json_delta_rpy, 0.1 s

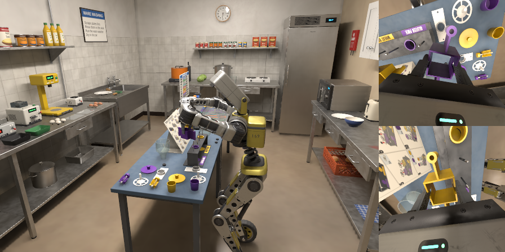R 440 -219 235, 1 1 -100, -100 -1 -1, 60. L 393 32 294, 0 0 -100, 43 90 0, 60. Base. Camera -35 1597 875, 24 -92 -32, -97 -25 -2

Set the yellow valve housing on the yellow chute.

{"right": {"position": {"x": -12.9, "y": -21.9, "z": 7.5}, "grip": 0.45}, "left": {"position": {"x": -3.2, "y": -16.0, "z": -3.9}, "rotation": {"roll": 0.1, "pitch": 0.0, "yaw": -7.5}, "grip": 0.45}}
